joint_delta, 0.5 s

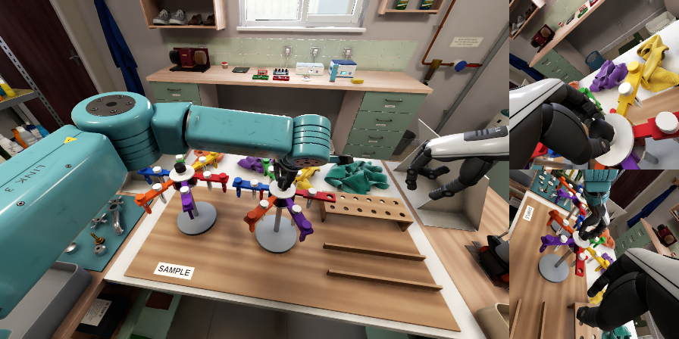R joints 97 74 -72 114 108 -72 -16, 420 -273 371, 0 0 -100, 54 84 0, 9, tips 15 29 124, 15 64 125, 6 43 74. L joints 100 5 -96 92 59 -96 107, 504 -14 274, 2 0 -100, -93 -36 -2, 21, tips 13 -29 124, 24 -65 125, 6 -64 125. Torso joints 366. Base. Head 8 41. Camera 132 12 631, 75 10 -65, 14 -99 0

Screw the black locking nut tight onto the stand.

R501499501497501498499499t500500500i500501500m500500500 L503530487538490556441485t506465485i497517494m499516493 T499 B500500500
